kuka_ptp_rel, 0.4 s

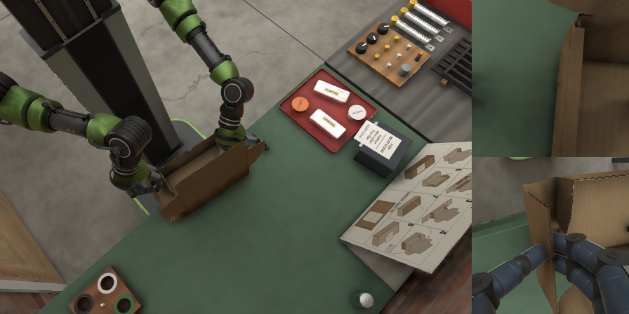R joints -28 -20 113 -28 -105 -56, 321 -133 111, 13 17 -98, 12 97 19, 0, tips 0 -11 144, 12 4 145, -12 3 146. L joints -5 -17 88 50 -57 53, 410 120 12, 47 -4 -88, -14 -99 -2, 126, tips 0 85 140, 12 -84 141, -12 -84 141. Torso joints 836. Base. Camera 702 -137 989, -30 24 -92, 69 72 -4

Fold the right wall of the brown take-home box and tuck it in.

R: PTP_REL {A1 -10.95, A2 3.19, A3 -12.12, A4 -6.63, A5 -1.51, A6 16.13}
R: SET_thumb({thumb_x 0.0, thumb_y -0.8, thumb_z 0.9})
R: SET_middle({middle_x 0.0, middle_y -1.8, middle_z -1.0})
